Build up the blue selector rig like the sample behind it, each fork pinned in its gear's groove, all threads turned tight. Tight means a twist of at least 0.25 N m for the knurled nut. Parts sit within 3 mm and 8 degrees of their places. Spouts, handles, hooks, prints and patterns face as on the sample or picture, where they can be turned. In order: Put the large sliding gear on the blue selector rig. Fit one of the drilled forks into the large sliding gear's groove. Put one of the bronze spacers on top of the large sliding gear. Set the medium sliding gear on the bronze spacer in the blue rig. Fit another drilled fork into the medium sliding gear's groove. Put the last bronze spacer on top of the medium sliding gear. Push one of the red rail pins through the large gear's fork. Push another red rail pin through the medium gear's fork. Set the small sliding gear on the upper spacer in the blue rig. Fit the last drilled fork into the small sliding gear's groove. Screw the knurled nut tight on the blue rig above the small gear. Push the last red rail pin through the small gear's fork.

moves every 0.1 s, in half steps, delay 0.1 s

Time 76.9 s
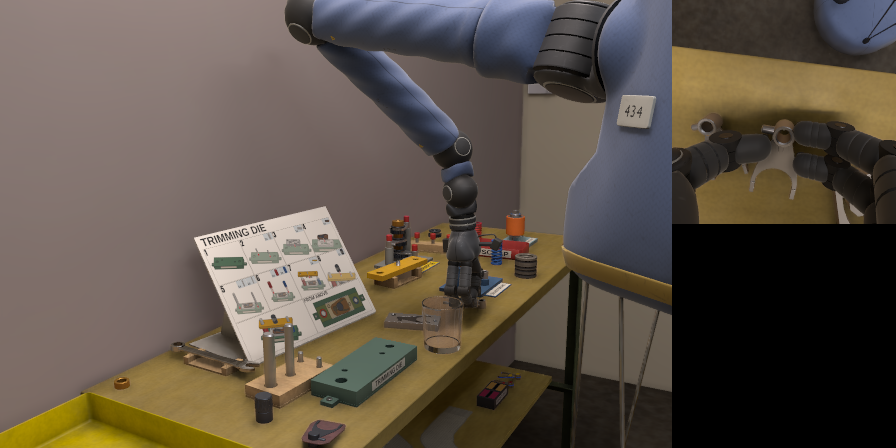C513 R572631639506600503444506418018t500478659i515517660m485519660e490470615

R503448572538580522500
R502452579534590529500
R501460581520590525500
R500466584500590522500
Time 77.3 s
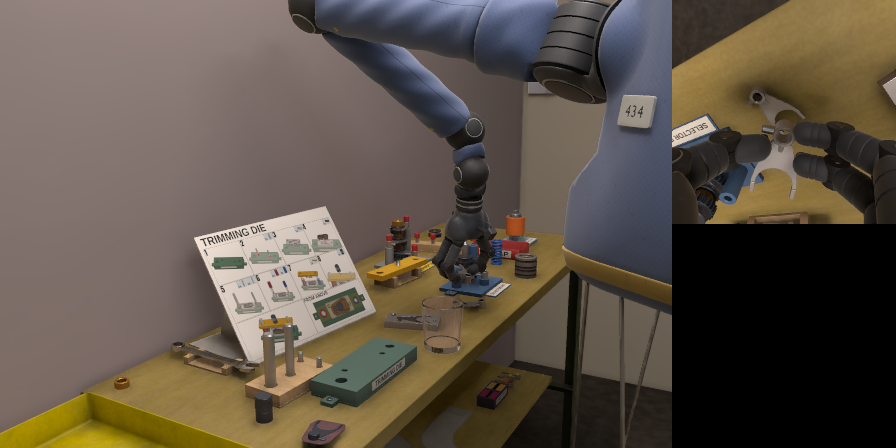C513 R572620656498597524405506468018t500478659i515517660m485519660e492466617

R497472585484584517500
R499478586472580510500
R501484587467574506500
R502496579473556502500
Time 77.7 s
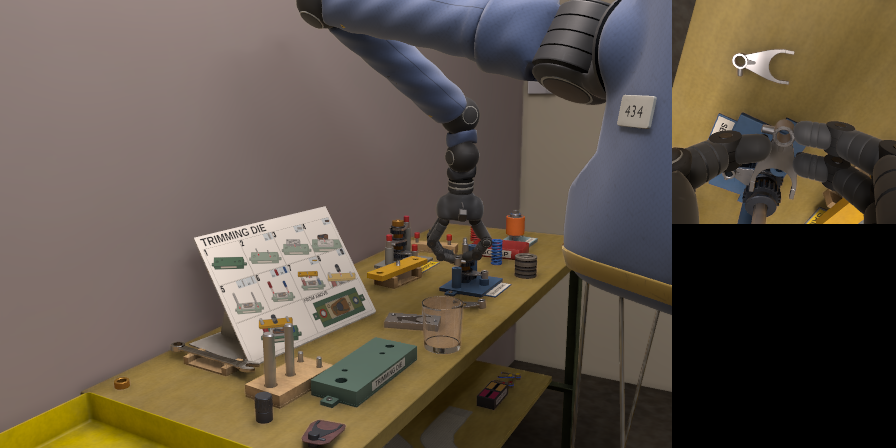C513 R571616674500600507404498527018t500478659i515517660m485519660e498464622

R502512564480534501500
R502522538489516500500
R502524512
R501514498
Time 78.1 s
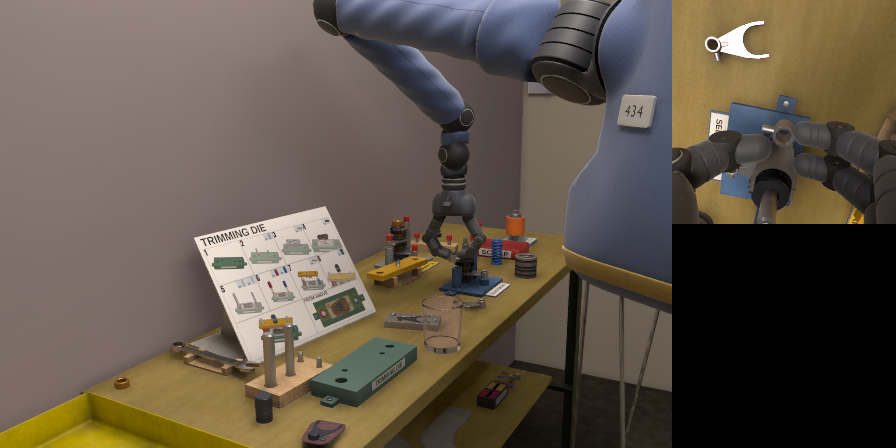C513 R571621683500600497410502543018t500478659i515517660m485519660e504468629

hold
hold
hold
R504498500500500500500
R504502502501500498500
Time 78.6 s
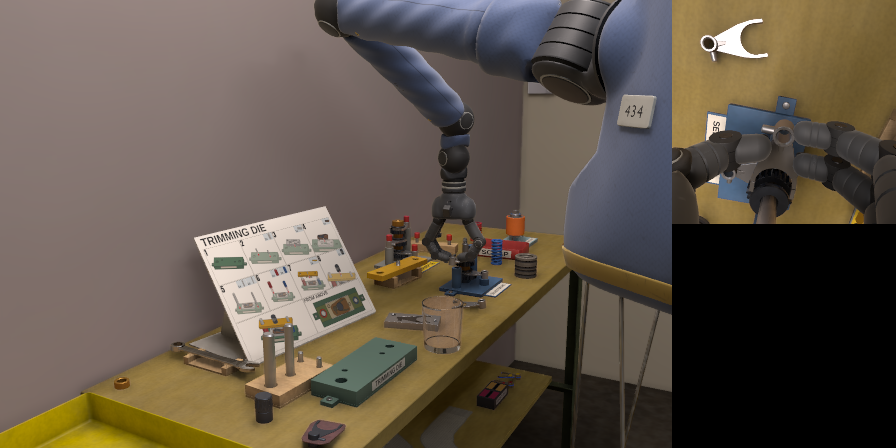C513 R571621683500600497409501542018t500478659i515517660m485519660e505468630

R504506502502500496500
R503506499
R503508499501500498500
R503508499
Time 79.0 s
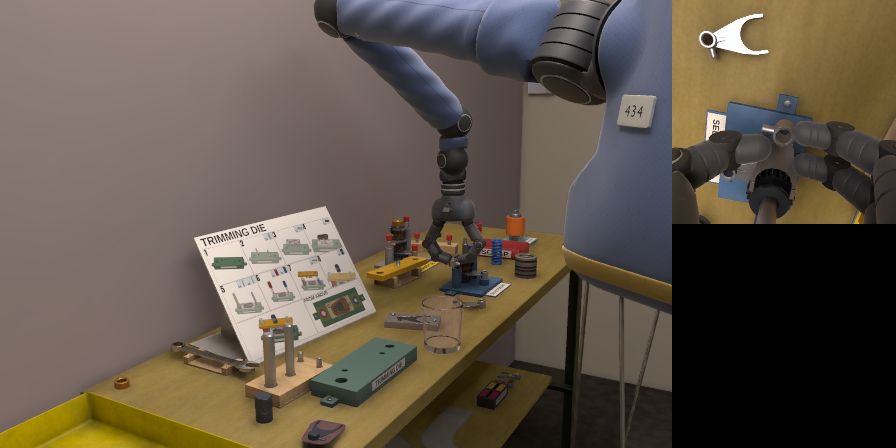C513 R571623683502600498410503543018t500478659i515517660m485519660e504468630

R504506500
R507502503
R508500506
R508498508
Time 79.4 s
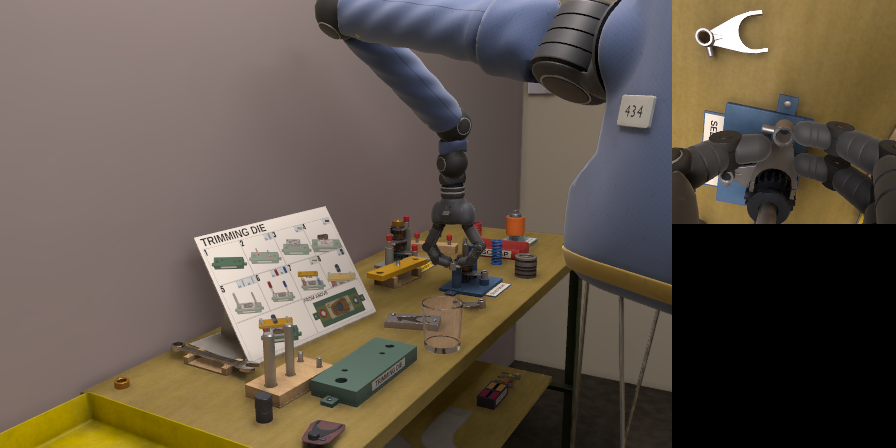C513 R572625684502600498410503542018t500478659i515517660m485519660e505469631

R510498508
R510498508
R508498508
R508496508
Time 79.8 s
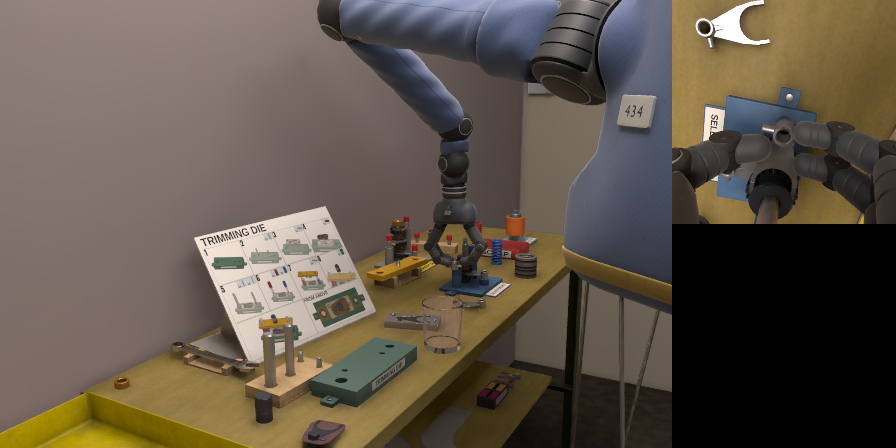C513 R573625686503600498410503542018t500478659i515517660m485519660e506470632

R508496508
R508498508
R508498508
R507498505503500499500
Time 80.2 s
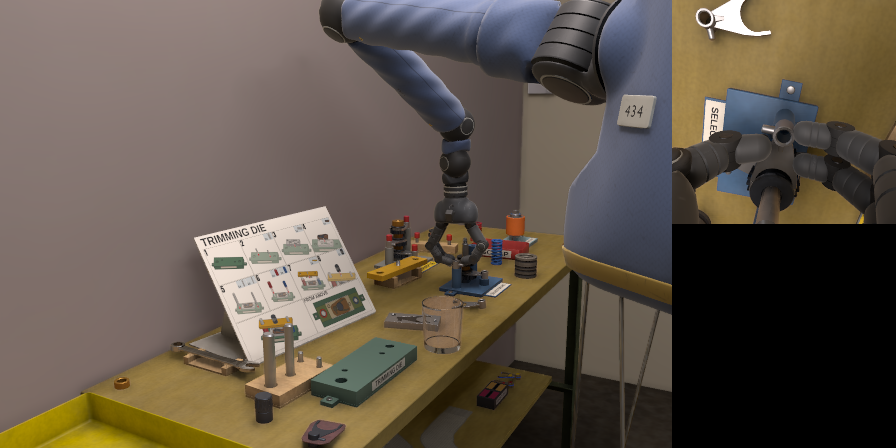C513 R574625688503600498410503542018t500478659i515517660m485519660e507471633

R506500502506500496500
hold
hold
hold
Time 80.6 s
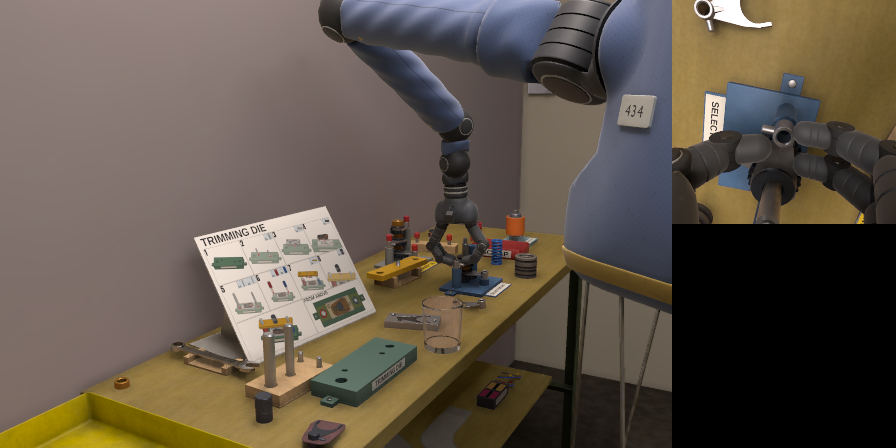C513 R575625689504600500410504543018t500478659i515517660m485519660e506471632

R503500499t500502499i500499500m500498499
Rt500499500i500501500m500501500
Rt500498500i500502500m500502500
Rt500497500i500503500m500503500
Rt500497500i500503500m500503500
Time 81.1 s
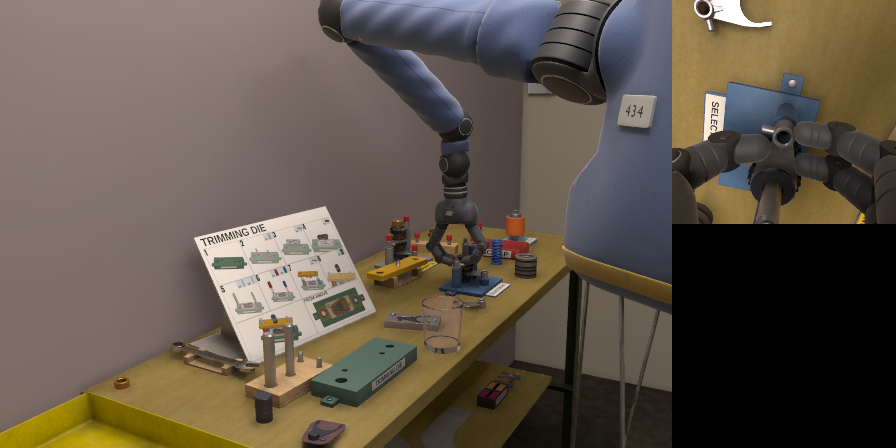C513 R575625689504600500410504543021t500476659i515518660m485520660e506471632

hold
Rt500501500i500503500
hold
R503492499t500498500i500506500m500504500
R503486499
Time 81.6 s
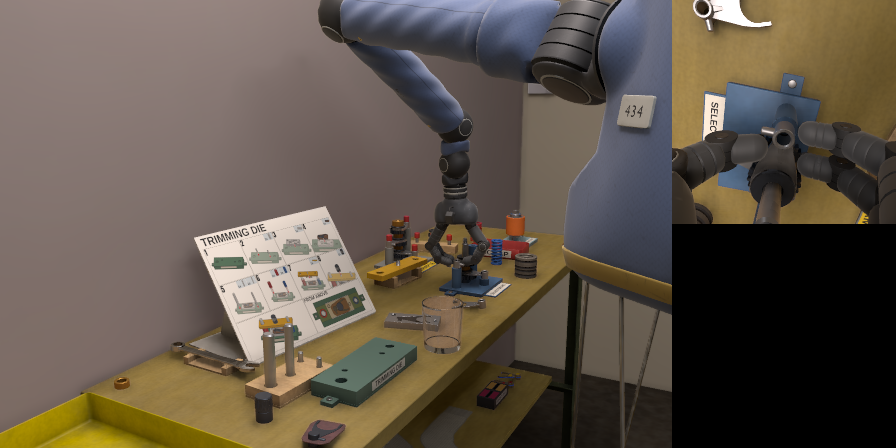C513 R575625689504600500410504543025t500475659i515522660m485523660e506470632

R500474496m500503500
R496464488502500501500t500500501i500501500m500500499
R485456472507500499500t500501500i500499500m500499500
R474452453514498497500t500501500
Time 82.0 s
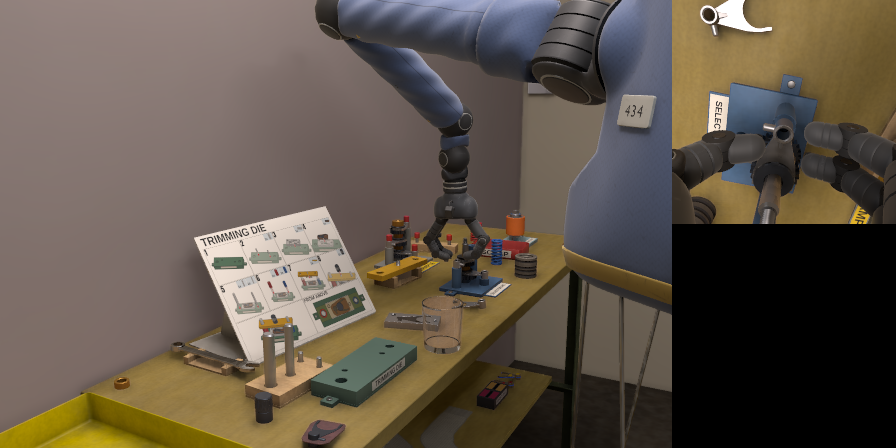C513 R574619687504600502410503543031t500473659i515526660m485526660e502466627

R461458432524496495500e437446416
R451464415534494492500e428442392
R443470403538490492500e418456373
R440476399540486493500
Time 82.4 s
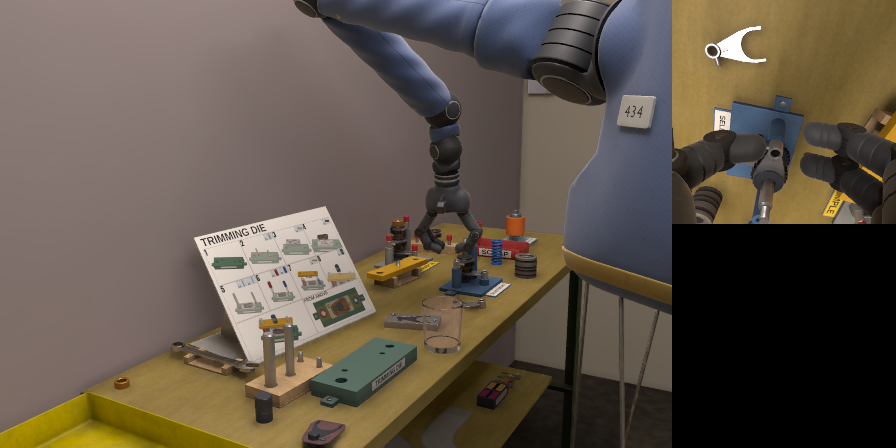C513 R564611673508597522408498540030t500473659i515525660m485525660e486454604

R437482401537484494500
R432486398530480495500
R427486394519476495500
R422486394508472497500
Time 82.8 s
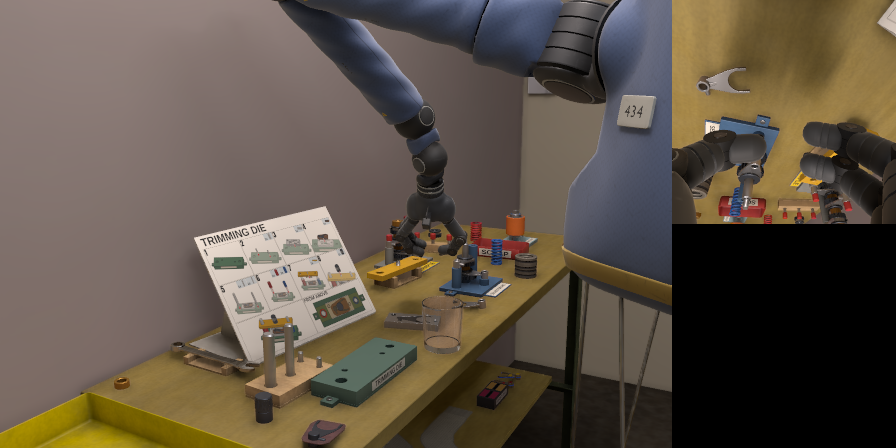C513 R549608652506589546404494526030t500473659i515525660m485525660e470453573

R416488394501470498500e467484365
R416490398498470499500e478478374
R411492401498468499500e485478373
R408494404498468499500e492478371
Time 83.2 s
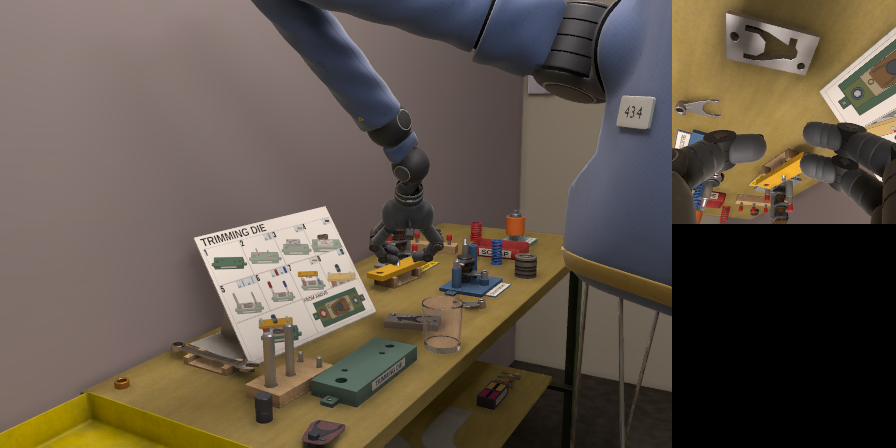C513 R530606629497588548400495504029t500473659i515525660m485525660e464449543

R403496406500466500500e499480370
R400496407500466500500e507482373
R397496410499466502500e512482377
R396498416500468500500e518486388
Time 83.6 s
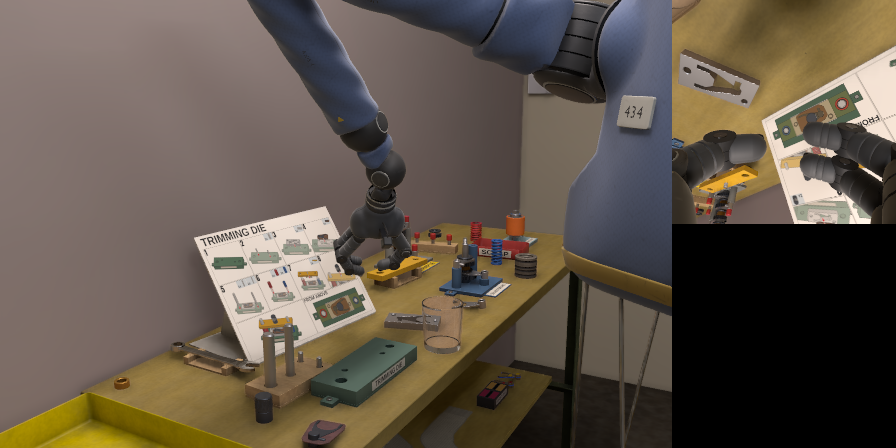C513 R508605609486588546402496479029t500473659i515525660m485525660e465445514

R395500420500468500500e521486396
R391502423502466501500e524490406
R389504424503466499500e525494413
R387504428503468499500e524498421
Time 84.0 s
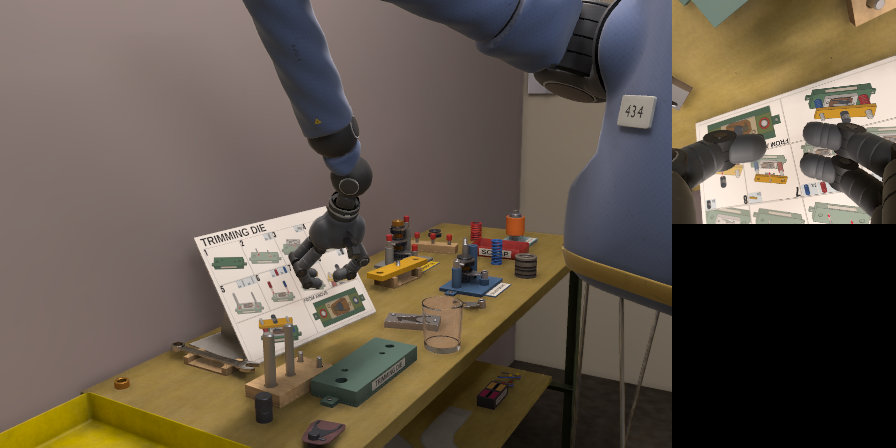C513 R484606592476587543410497456029t500473659i515525660m485525660e471443491

R386504431503468499500e520504430
R385508433505468498500e518510440
R383510437505468498500
R379512437505468498500
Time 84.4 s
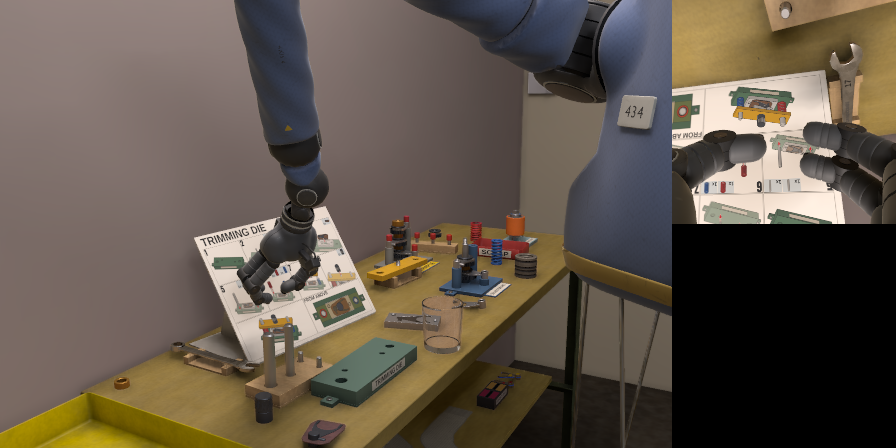C513 R458608577468587539423501436029t500473659i515525660m485525660e475444477

R380512444503472497500e508542443
R379514446500474496500e508584417
R379520446492476492500e499586439
R377526447487480490500e484570487
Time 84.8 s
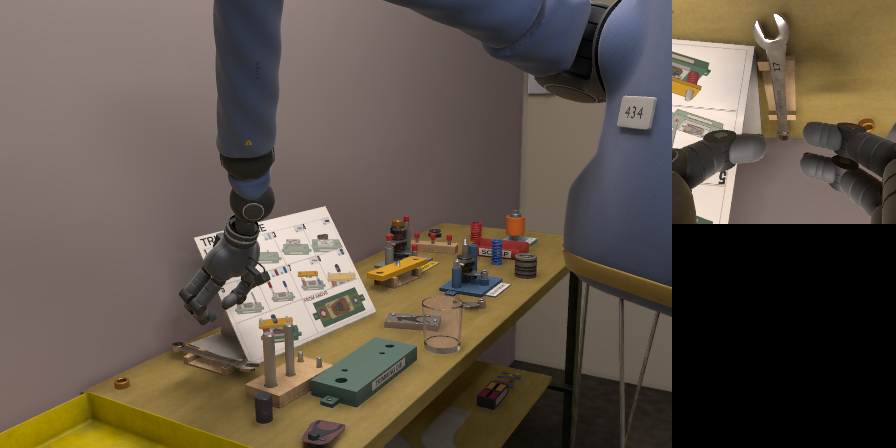C513 R431612565465588533438505422029t500473659i515525660m485525660e478457462

R383530458483484489500e470564520
R395538466483486489500e465556538
R414542471487490490500e469570528
R439540479492496494500e476566521
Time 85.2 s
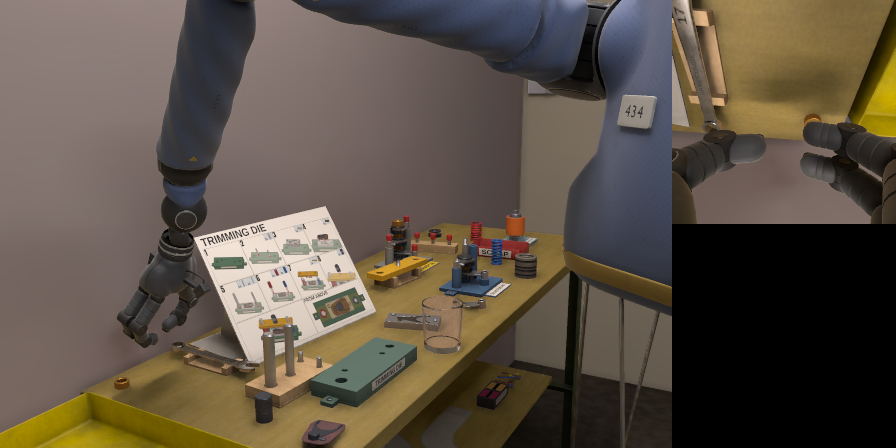C513 R407620555470593520448501415029t500473659i515525660m485525660e472469465

R464532483494498498500e482548518
R486520492
R496508498
R502502501
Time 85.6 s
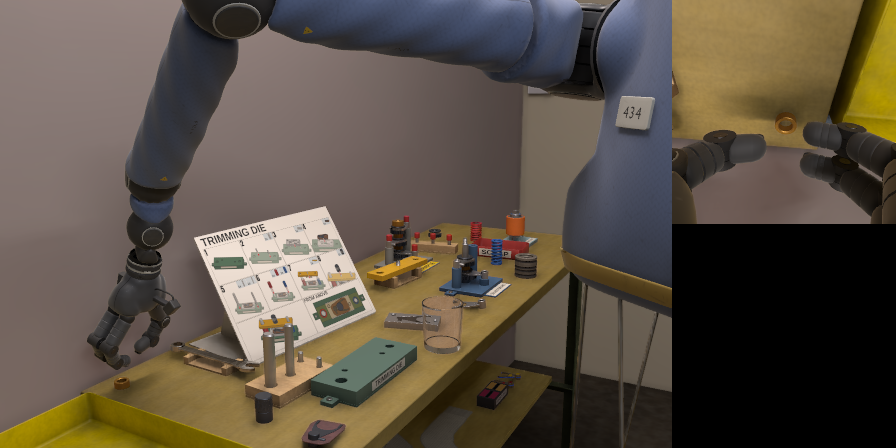C513 R399627552473595516449500414029t500473659i515525660m485525660e470475467

hold
hold
R499506502497500497500
R493516506492500492500
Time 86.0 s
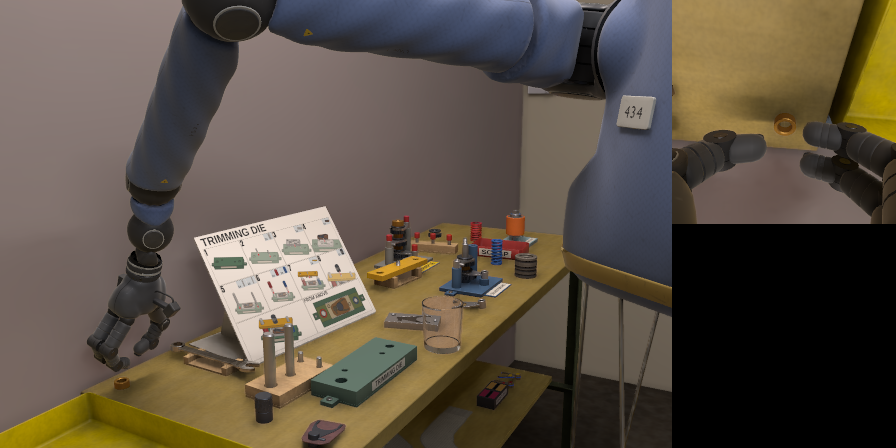C513 R399628553472595516449500414029t500473659i515525660m485525660e470476468

R485528511483498484500
R479536513476498475500
R481538514476498475500
R488534508481498483500
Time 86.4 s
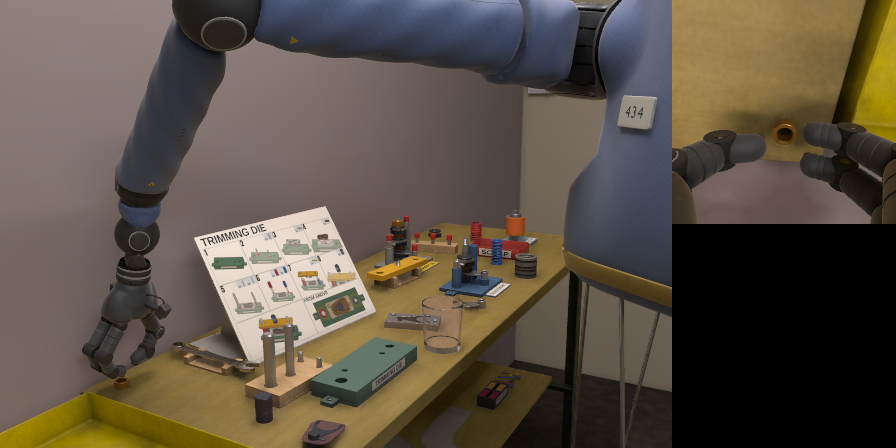C513 R396635555486599504449496414029t500473659i515525660m485525660e462480489

R497526501490500492500
R503520497t500504500i500496500m500496500
R504514495m500495500
R503510499t500504500i500495500m500495500
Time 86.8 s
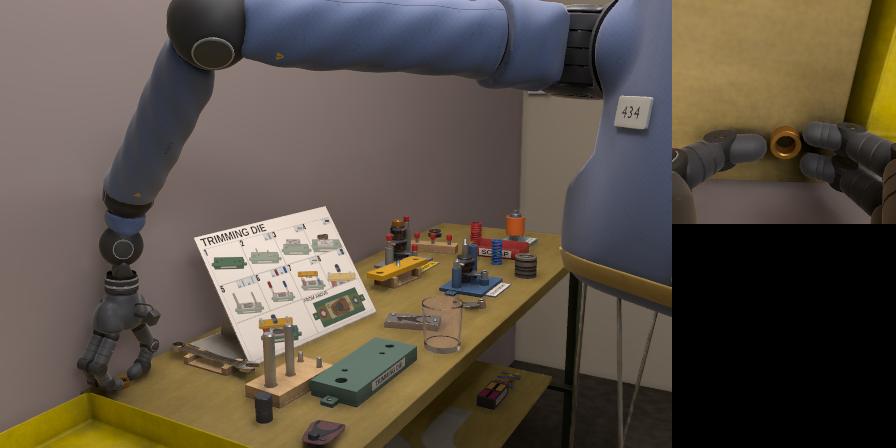C513 R395642555492600498449494414026t500475659i515523660m485524660e460484495

Rt500503500i500495500m500495500
Rt500498501m500500499
Ri500495501
R501502498t500497501i500495501m500501500
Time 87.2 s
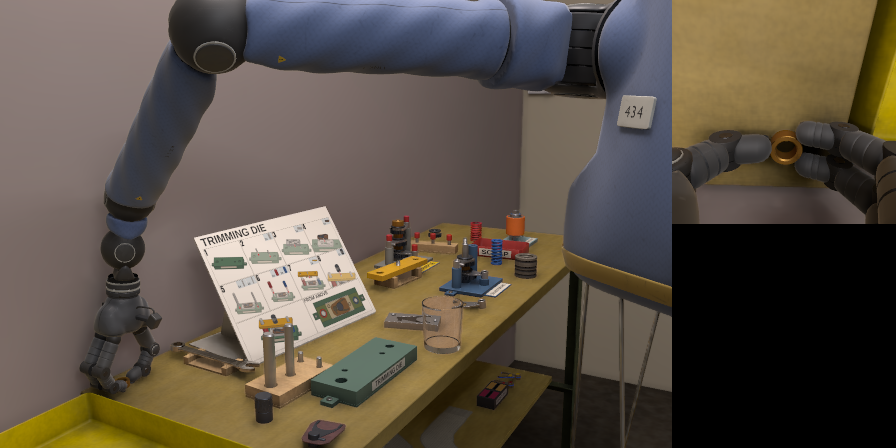C513 R395642556492600498449494414020t500477658i515518660m485521660e459485495

Rt500500501i500500499m500499500
Rt500504499i500499499m500496499
Rt500507498i500497498m500494498
Rt500507498i500495498m500494498
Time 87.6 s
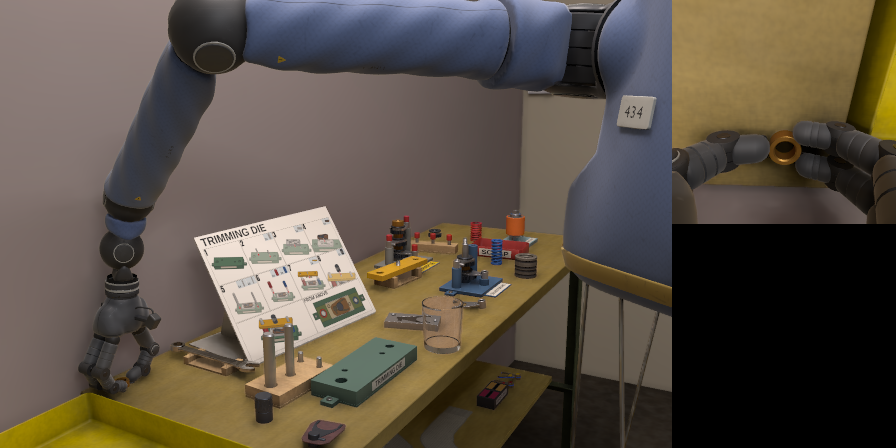C513 R395643556492600498449494414019t500477657i515517660m485521660e459485495

Rt500507498i500494498m500494498
Rm500494498
hold
hold
R503488499
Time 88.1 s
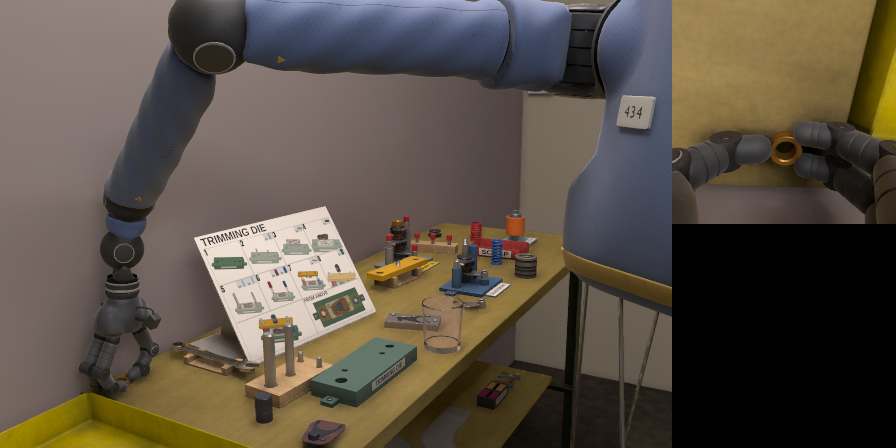C513 R395643556492600497449494414018t500478657i515517660m485520660e459485495

R505470498
R512446498499500502500
R526428495498500504500
R556418491503500510500
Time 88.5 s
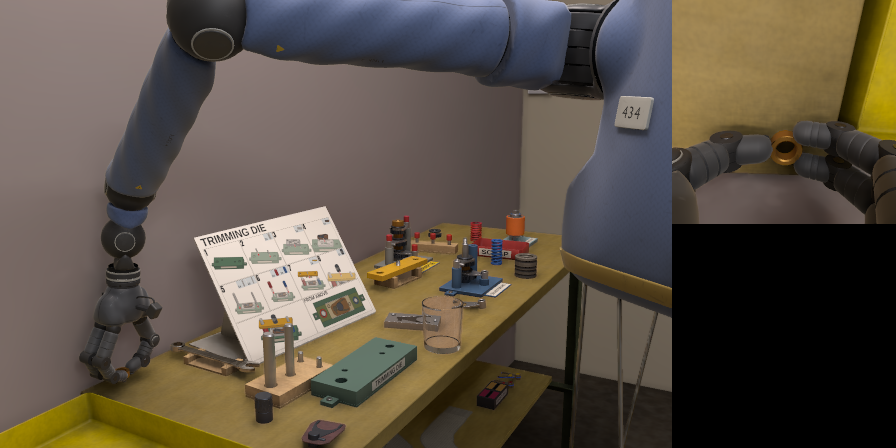C513 R397633555490599497449492414018t500479657i515517660m485520660e461477492

R588416486506500518500
R608420480506500526500
R615428483509500532500
R622436483509502536500
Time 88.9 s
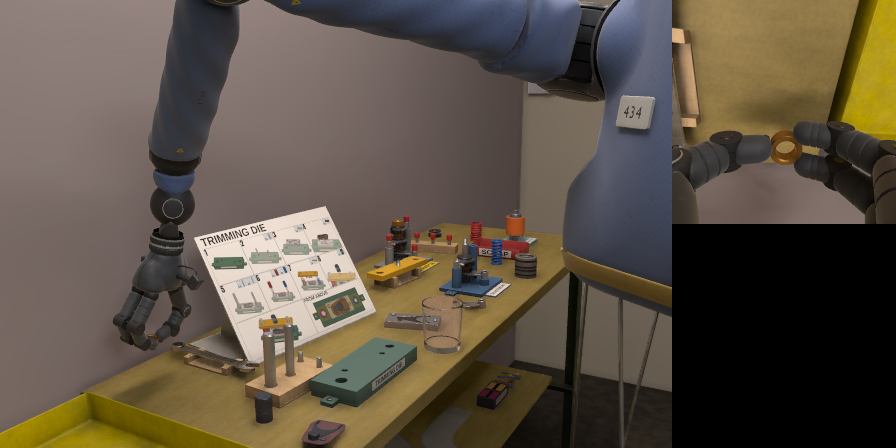C513 R417617552472596501451487414018t500479657i515517660m485520660e471461474

R626440483509502536500
R629446482507502535500
R631454481508500534500
R622470481506500526500e514506471
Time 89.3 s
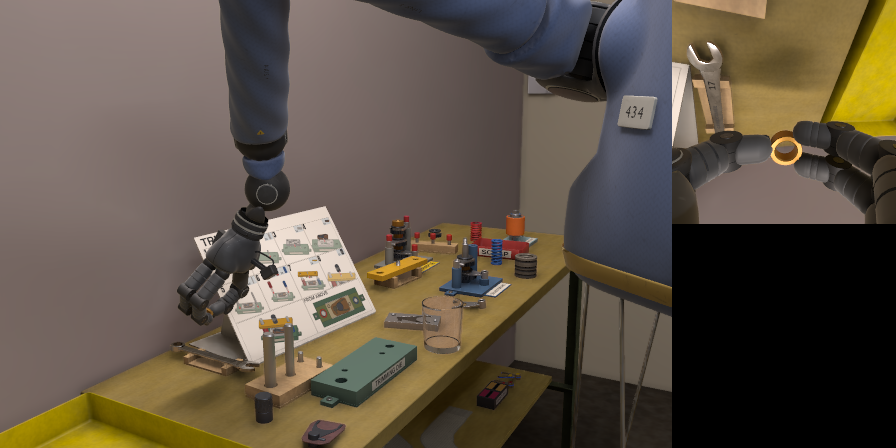C513 R443605548447585507455479413017t500479657i515517660m485520660e479455460

R606486483504500517500e500514489
R569504490501500507500e492524499
R535518495e489532500
R514516497500500500500e494522500
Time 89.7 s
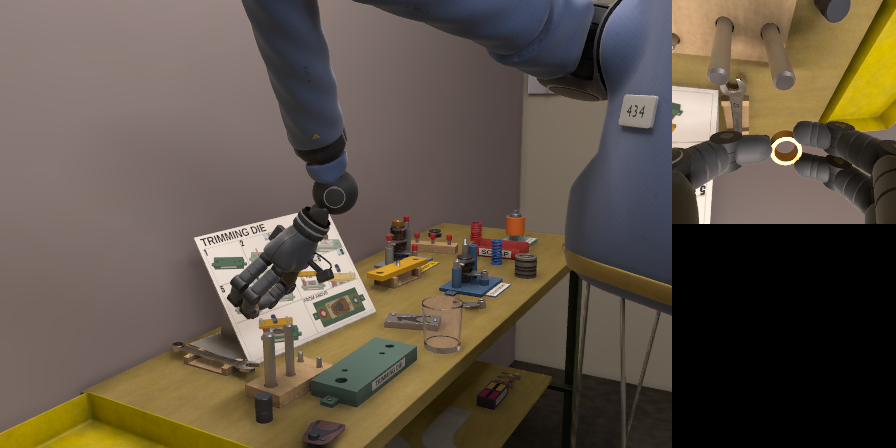C513 R459605546441580509456477413017t500479657i515517660m485520660e479459459

hold
hold
hold
hold
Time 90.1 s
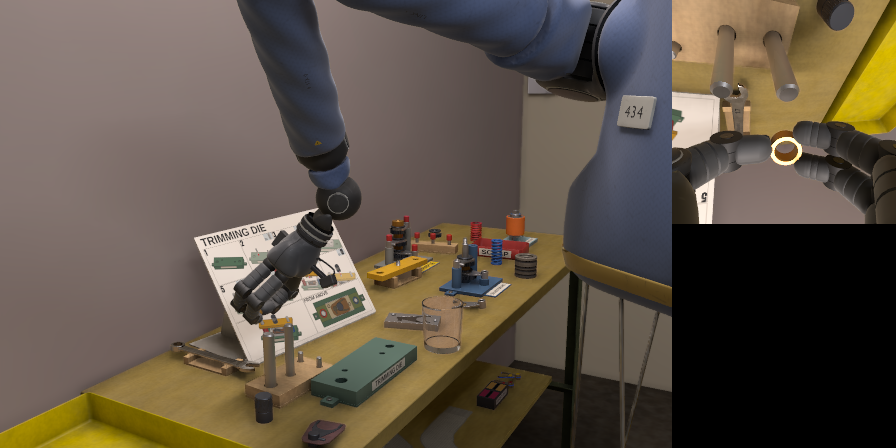C513 R459605546441580509456478413017t500479657i515517660m485520660e479459459

hold
hold
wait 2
B499499499
B494495496
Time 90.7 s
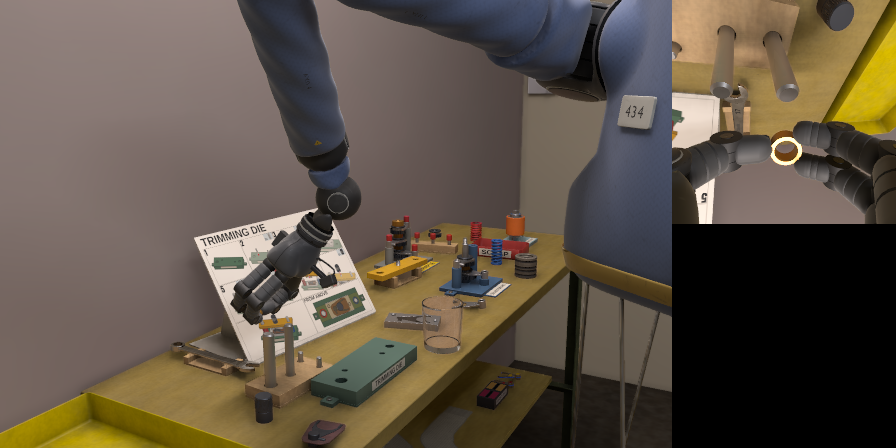C513 R459605546441580509456478413017t500479657i515517660m485520660e479459459

B487488491
B480481485
B473475479
R505498504 B466470474
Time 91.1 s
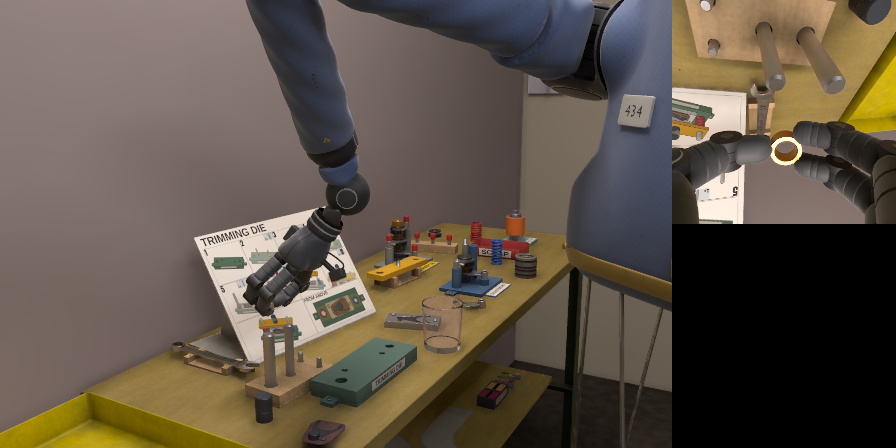C513 R466605563441580512452478415017t500479657i515517660m485520660e482459477

B461466470
B456462467
B452458464
B449456462
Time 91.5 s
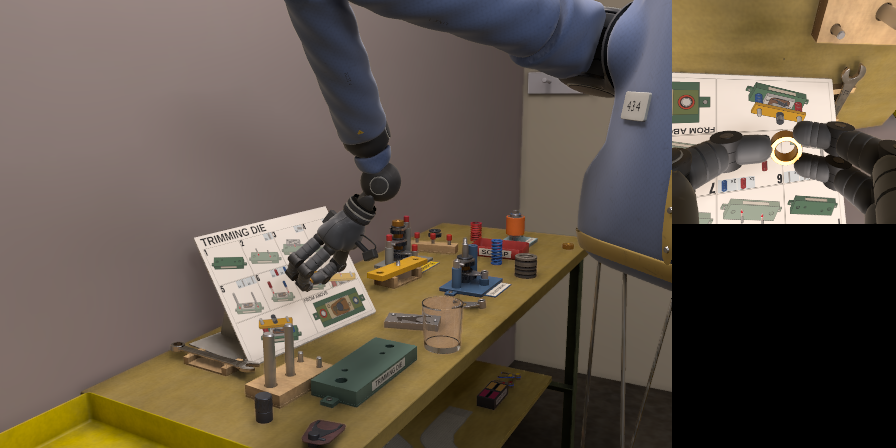C513 R486606601443580517444478420017t500479657i515517660m485520660e493459513

Ri500494496m500493497 B447455460
B447455460
B448455460
B450456462
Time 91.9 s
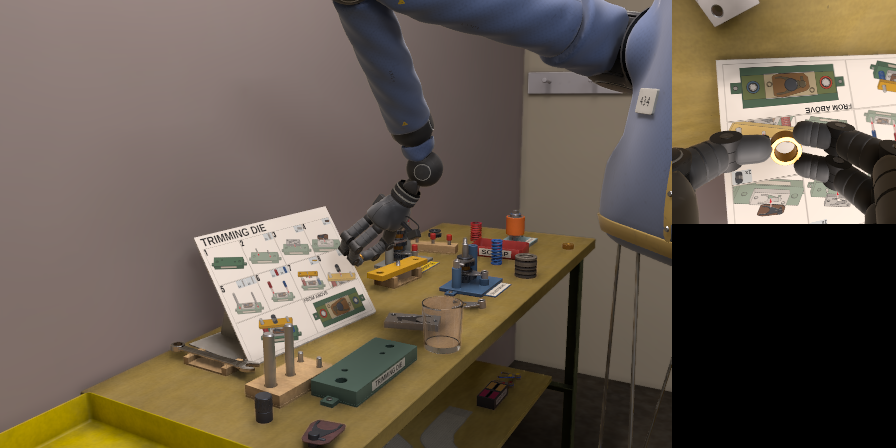C513 R515606644445580524435477427017t500479657i515517660m485520660e512459555

B453459465
B456462467
B462467471
B468471475
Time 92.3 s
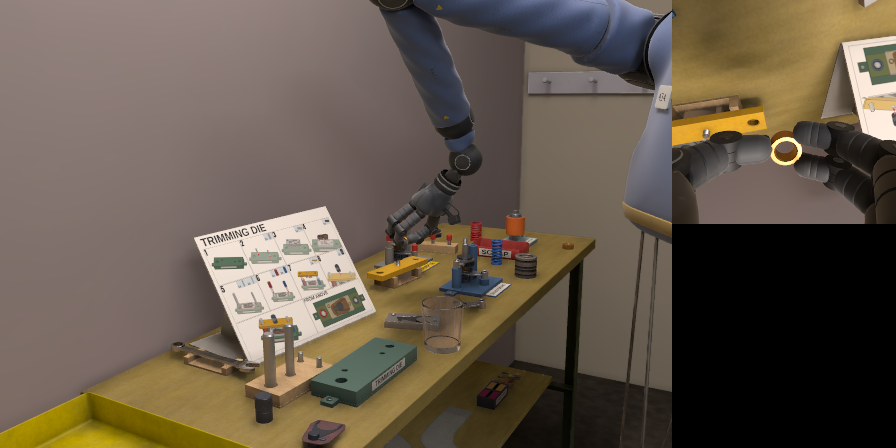C513 R543606678447580529429477434017t500479657i515517660m485520660e531459588

B474477480
B481483485
B489490491
B495495496
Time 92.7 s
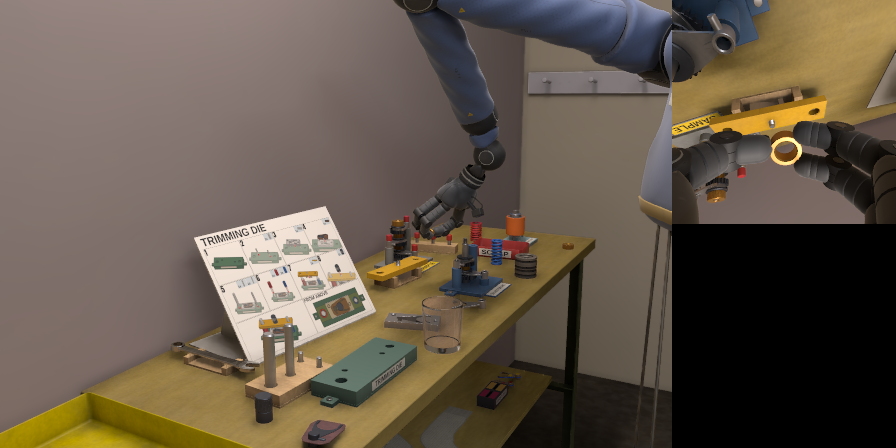C513 R557605692449580531426477437017t500479657i515517660m485520660e541459603

hold
hold
hold
hold
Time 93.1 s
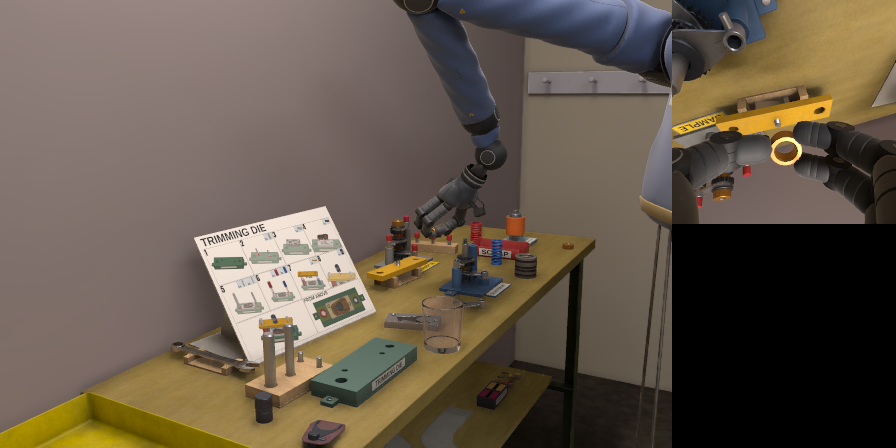C513 R557606692449580532425478437017t500479657i515517660m485520660e541459604

R514492502498500499500
R523488503497502497500
R533484505487508490500
R543480507476516484500
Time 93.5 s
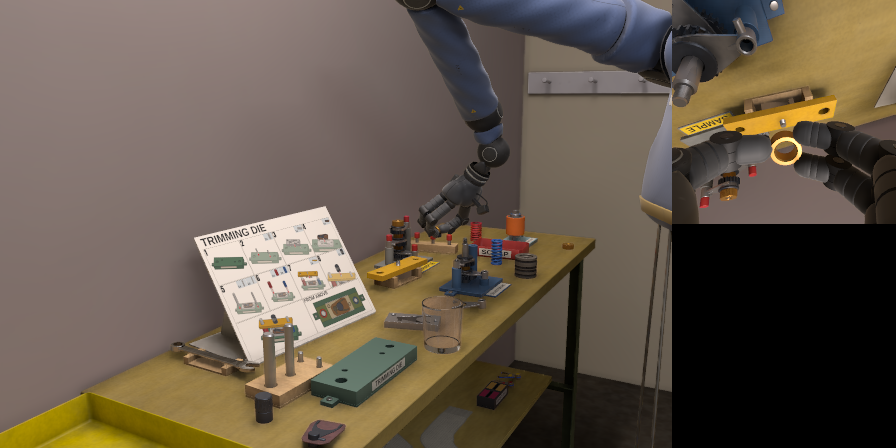C513 R561604693453583530423478440017t500479657i515517660m485520660e542455610

R554476511468522474500
R559480514461528464500
R561486514460532460500
R556498512464530461500e510476549
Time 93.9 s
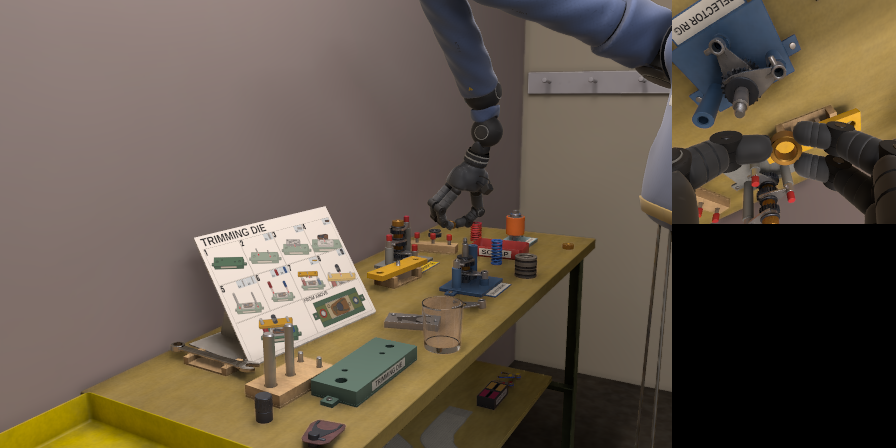C513 R574602696477597513409484462017t500479657i515517660m485520660e546442621

R541514510472524467500
R529526508482516475500
R516528502491508485500
R510522497
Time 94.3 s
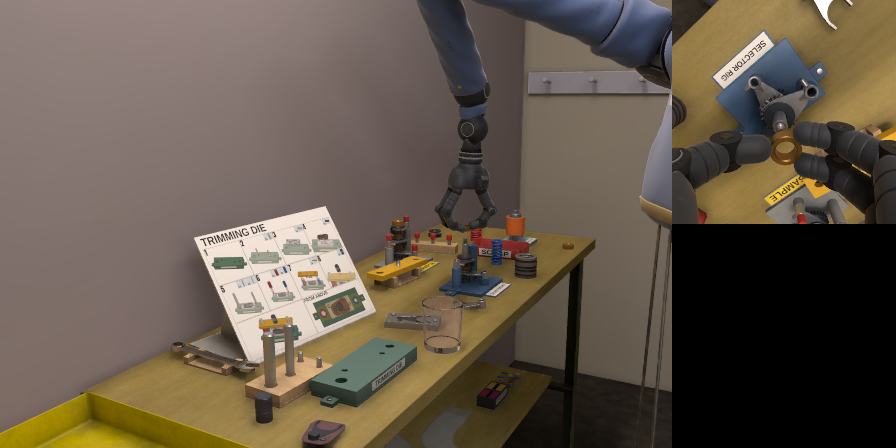C513 R581607697496600500403496475017t500479657i515517660m485520660e546444629

R503510497
R503502497
hold
hold
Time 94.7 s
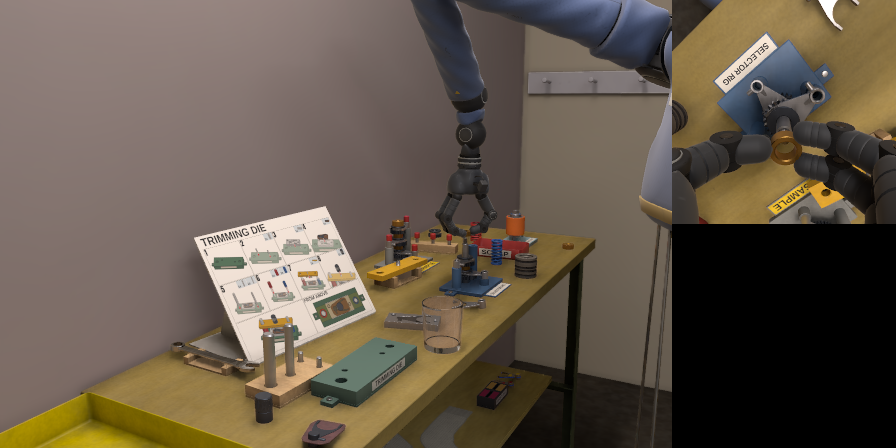C513 R581609697496600500403496476017t500479657i515517660m485520660e545446629

hold
hold
R503496499
R504496500
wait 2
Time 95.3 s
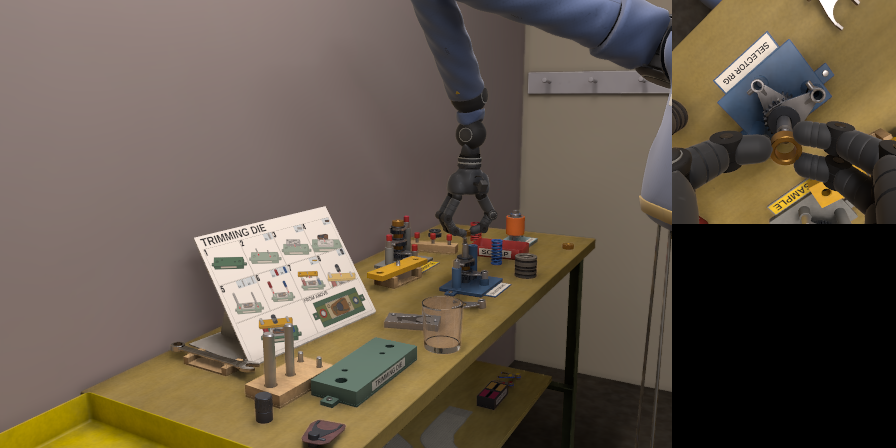C513 R581608697496600500403496476017t500479657i515517660m485520660e545446630

hold
R502500496501500503500
R502504496504500506500
R503508497505500509500
R503508499506500507500
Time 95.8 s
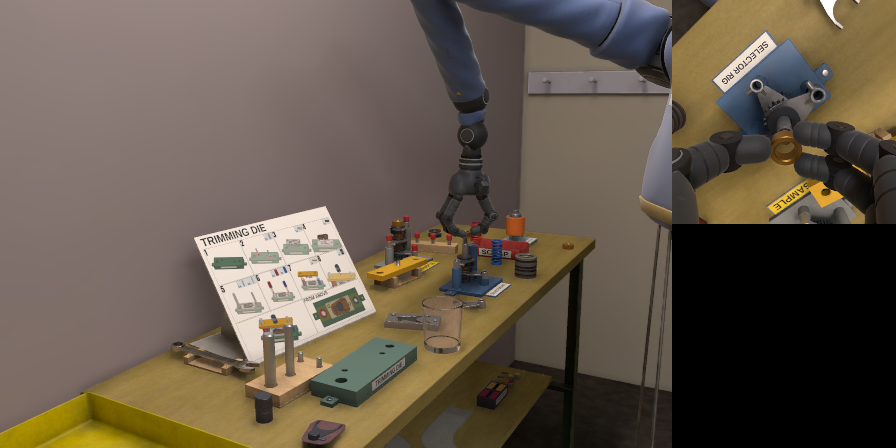C513 R581610697494600501403494476017t500479657i515517660m485520660e544447630

R503508499
R502508496501500503500
R502508496
R503508499
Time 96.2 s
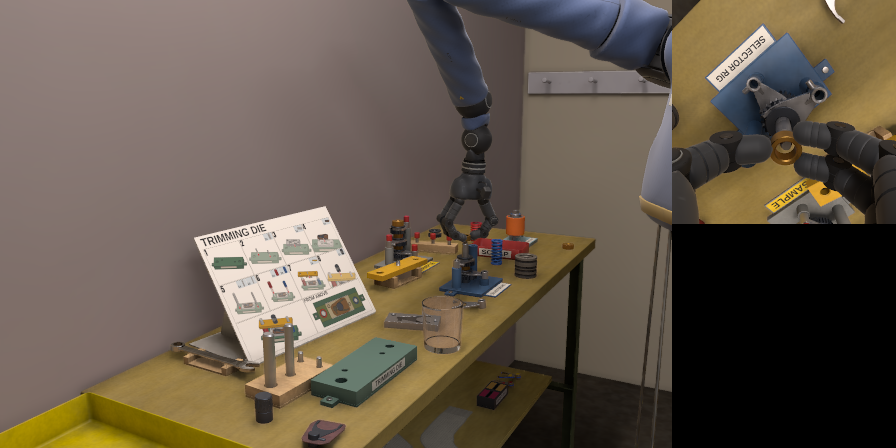C513 R581612697491600503403492476017t500479657i515517660m485520660e544450631

R503508499
R503506497
R502504496
R501502498
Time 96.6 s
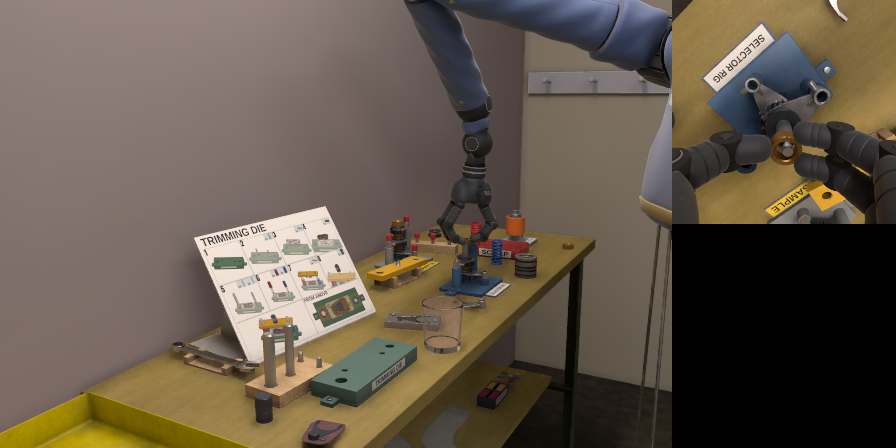C513 R581614697491600503403492475018t500479657i515517660m485520660e543452631

R503502499
R503504499
R502506501
R503506499
